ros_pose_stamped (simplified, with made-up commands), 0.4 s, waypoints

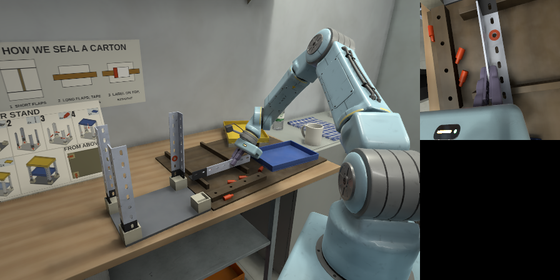R 495 -262 51, 27 64 -72, 92 -38 1, 2. Base. Camera 90 480 480, 52 -77 -38, -83 -56 -1
pose: {position: {x: 0.4947, y: -0.2623, z: 0.0506}, orientation: {x: -0.769, y: -0.518, z: -0.315, w: 0.203}}
gripper: {position: 0.0019}
base: {forward: 0.0000, left: 0.0000, turn_left: 0.000}

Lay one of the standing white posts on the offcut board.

pose: {position: {x: 0.4947, y: -0.2624, z: 0.0495}, orientation: {x: -0.769, y: -0.516, z: -0.315, w: 0.207}}
gripper: {position: 0.0190}
